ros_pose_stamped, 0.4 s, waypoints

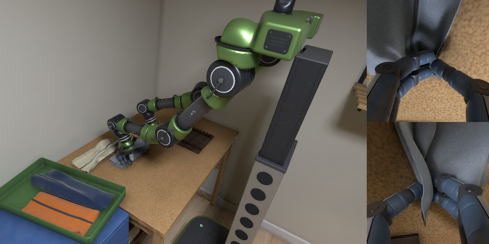R 575 -46 22, 10 0 -100, 99 4 10, 0, tips 0 -11 143, 12 1 145, -12 2 144. L 563 183 24, 10 0 -99, -99 -4 -10, 0, tips 0 13 144, 12 0 146, -12 -1 145. Base. Camera -143 932 939, 39 -76 -52, -84 -52 13
right_pose: {position: {x: 0.5754, y: -0.0455, z: 0.0223}, orientation: {x: 0.692, y: 0.721, z: 0.034, w: 0.034}}
right_gripper: {position: 0.0000}
right_thumb: {thumb_x: 0.0000, thumb_y: -0.0105, thumb_z: 0.1429}
right_index: {index_x: 0.0115, index_y: 0.0011, index_z: 0.1450}
right_middle: {middle_x: -0.0115, middle_y: 0.0019, middle_z: 0.1444}
left_pose: {position: {x: 0.5631, y: 0.1832, z: 0.0240}, orientation: {x: -0.721, y: 0.691, z: -0.036, w: 0.036}}
left_gripper: {position: 0.0000}
left_thumb: {thumb_x: 0.0000, thumb_y: 0.0127, thumb_z: 0.1438}
left_index: {index_x: 0.0115, index_y: -0.0004, index_z: 0.1457}
left_middle: {middle_x: -0.0115, middle_y: -0.0006, middle_z: 0.1451}
base: {forward: 0.0000, left: 0.0000, turn_left: 0.000}

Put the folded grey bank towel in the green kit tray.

right_pose: {position: {x: 0.5744, y: -0.0464, z: 0.0541}, orientation: {x: 0.688, y: 0.717, z: 0.084, w: 0.083}}
right_thumb: {thumb_x: 0.0000, thumb_y: 0.0074, thumb_z: 0.1337}
right_index: {index_x: 0.0115, index_y: -0.0132, index_z: 0.1374}
right_middle: {middle_x: -0.0115, middle_y: -0.0108, middle_z: 0.1379}
left_pose: {position: {x: 0.5641, y: 0.1828, z: 0.0549}, orientation: {x: -0.715, y: 0.685, z: -0.100, w: 0.102}}
left_thumb: {thumb_x: 0.0000, thumb_y: -0.0074, thumb_z: 0.1337}
left_index: {index_x: 0.0115, index_y: 0.0153, index_z: 0.1373}
left_middle: {middle_x: -0.0115, middle_y: 0.0122, middle_z: 0.1381}
base: {forward: 0.0001, left: 0.0000, turn_left: 0.000}
